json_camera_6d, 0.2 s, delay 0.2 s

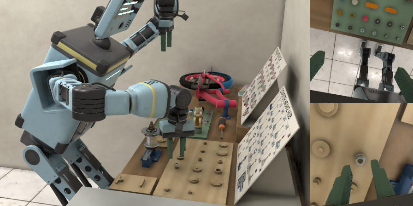R 74 177 1246, 0 95 32, -97 7 -23, 30. L 53 -260 1643, 1 95 32, -25 31 -92, 110. Base. Camera 627, -1 -95 -32
{"right": {"position": [0.074, 0.177, 1.246], "rotation": [0.238, 0.311, -0.920, -0.971, 0.073, -0.227], "gripper": 0.030}, "left": {"position": [0.053, -0.260, 1.643], "rotation": [0.969, 0.071, -0.237, -0.247, 0.308, -0.919], "gripper": 0.110}, "base": [0.000, 0.000, 0.000]}

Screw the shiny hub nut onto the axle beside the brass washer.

{"right": {"position": [0.075, 0.185, 1.250], "rotation": [0.254, 0.303, -0.918, -0.967, 0.087, -0.239], "gripper": 0.030}, "left": {"position": [0.053, -0.260, 1.644], "rotation": [0.969, 0.071, -0.237, -0.247, 0.308, -0.919], "gripper": 0.110}, "base": [0.000, 0.000, 0.000]}
